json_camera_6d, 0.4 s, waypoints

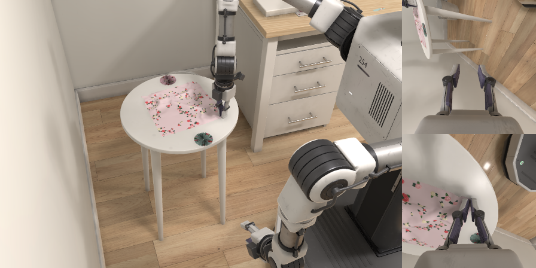R 79 -79 1559, -1 72 70, 75 46 -47, 7. L 137 285 1203, -30 -5 95, 32 94 15, 40. Camera 1662, 0 -72 -70
{"right": {"position": [0.079, -0.079, 1.559], "rotation": [0.660, -0.521, 0.542, 0.752, 0.465, -0.468], "gripper": 0.007}, "left": {"position": [0.137, 0.285, 1.203], "rotation": [0.900, -0.346, 0.264, 0.316, 0.937, 0.152], "gripper": 0.040}}

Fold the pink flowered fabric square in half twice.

{"right": {"position": [0.077, -0.077, 1.564], "rotation": [0.660, -0.517, 0.545, 0.751, 0.459, -0.475], "gripper": 0.003}, "left": {"position": [0.136, 0.285, 1.204], "rotation": [0.900, -0.347, 0.263, 0.316, 0.937, 0.152], "gripper": 0.041}}
